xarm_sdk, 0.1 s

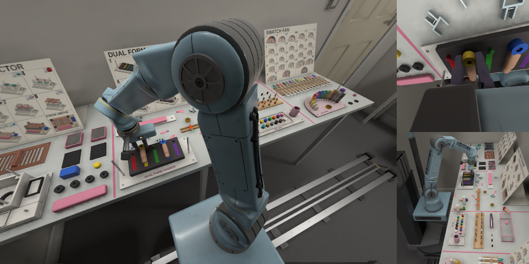R 393 238 57, -1 -1 -100, 0 -100 1, 21. Base. Camera 12 154 502, 61 -25 -75, -38 -92 0
arm.set_servo_cartesian([392.8, 237.8, 56.5, 179.7, 0.3, -0.1])
arm.set_gripper_position(249)
base.move(0.0, 0.0, 0.0)

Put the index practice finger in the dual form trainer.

arm.set_servo_cartesian([392.8, 237.8, 52.5, 179.7, 0.4, -0.1])
arm.set_gripper_position(134)
